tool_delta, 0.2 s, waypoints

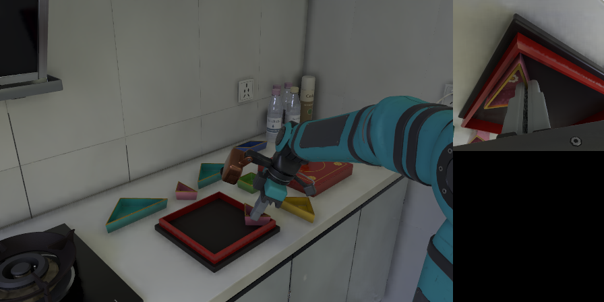R 76 536 846, -40 91 8, -2 8 -100, 2. Camera 587, 0 39 92, 100 0 0

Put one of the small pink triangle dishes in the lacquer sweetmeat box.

R500500501500500500518
